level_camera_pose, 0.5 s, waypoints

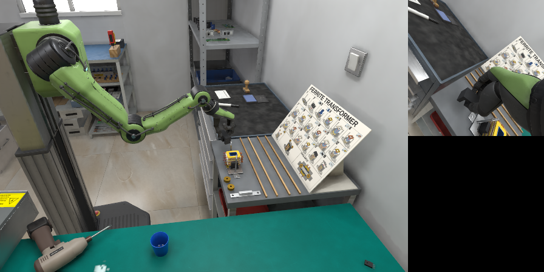R 84 587 929, 7 99 -12, 89 -1 45, 21, tips 15 29 124, 24 65 125, 7 65 126, -10 35 65. Base. Camera 1519, 0 54 84, 100 1 0
R521647482507599488589499545021t500500500i500500500m500500500r500500500 B500500500

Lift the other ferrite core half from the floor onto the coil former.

R524633475504599490594499533006t504531486i498483494m498484492
